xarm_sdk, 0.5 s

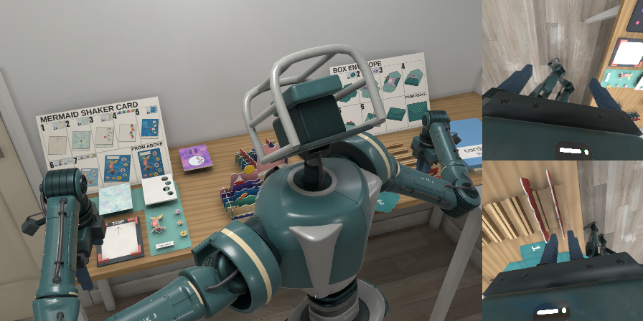R 27 -652 66, -1 1 -100, -86 51 1, 20. L 310 379 300, 1 0 -100, 75 -66 1, 110. Base. Camera -359 584 1005, 57 -56 -60, -72 -69 -4
right.set_servo_cartesian([27.0, -651.9, 65.7, 179.4, 0.4, -120.6])
right.set_gripper_position(152)
left.set_servo_cartesian([310.0, 379.1, 300.0, 179.7, -0.2, 48.8])
left.set_gripper_position(850)
base.move(0.0, 0.0, 0.0)

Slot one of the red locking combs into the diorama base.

right.set_servo_cartesian([28.4, -651.4, 56.5, 179.6, 0.3, -120.6])
left.set_servo_cartesian([310.0, 379.2, 300.0, 179.7, -0.2, 48.7])
base.move(-0.1, 0.1, 0.0)
